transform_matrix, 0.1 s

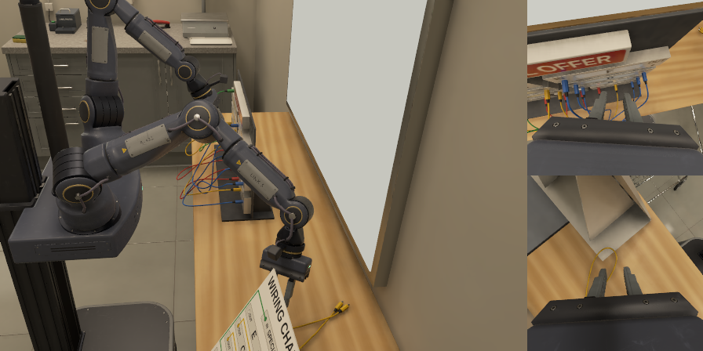R 533 -449 118, -20 -31 -93, -84 54 0, 30. L 445 176 283, 48 -13 -87, -27 -96 -1, 30. Base. Camera 351 -1246 950, 14 85 -51, 99 -14 4
right matrix: -0.502 -0.840 -0.205 0.533 -0.781 0.542 -0.310 -0.449 0.371 0.005 -0.928 0.118; gripper: 0.030
left matrix: 0.836 -0.271 0.477 0.445 -0.238 -0.963 -0.129 0.176 0.494 -0.006 -0.869 0.283; gripper: 0.030
base: 0.000 0.000 0.000

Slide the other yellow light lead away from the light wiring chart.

right matrix: -0.647 -0.721 -0.248 0.529 -0.673 0.693 -0.259 -0.456 0.359 0.000 -0.933 0.086
left matrix: 0.840 -0.275 0.468 0.445 -0.240 -0.961 -0.134 0.181 0.487 0.000 -0.873 0.281
